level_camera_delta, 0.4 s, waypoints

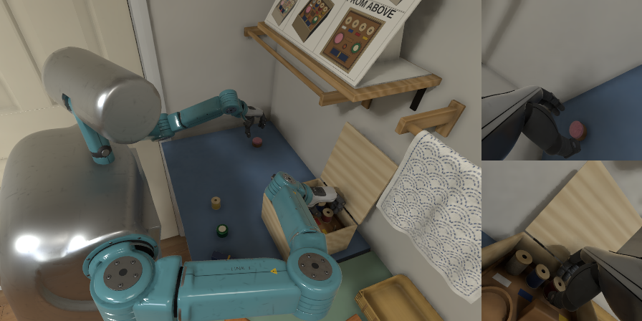R 271 695 553, 33 94 6, 92 -34 20, 33, tips 15 23 124, 21 71 125, 4 72 125. L 71 699 975, 10 99 10, -71 14 -69, 61, tips 15 -9 124, 21 -85 125, 4 -85 125. Base. Camera 807, 1 67 75, 100 -2 0

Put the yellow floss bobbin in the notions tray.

R498483499500500500502t500497500i500502500m500501500 L500500500500500500501t500500500i500500500m500500500 B500500500
